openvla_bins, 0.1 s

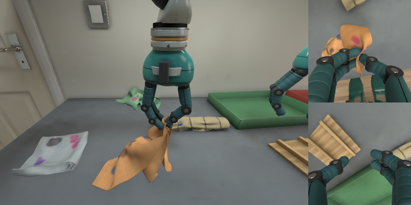R 330 19 294, -1 88 47, -87 -23 43, 39, tips 0 -29 145, 12 28 146, -12 28 146. L 24 40 279, 0 88 47, 97 12 -22, 0, tips 0 7 143, 12 -7 145, -12 -7 145. Base. Head 0 28. Camera 291, 0 -88 -47

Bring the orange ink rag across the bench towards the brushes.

130 128 127 128 128 128 81 128 128 128 128 128 128 128 128 128 133 132 129 128 128 128 0 128 128 128 128 128 128 128 128 128 128 128 128 128 128
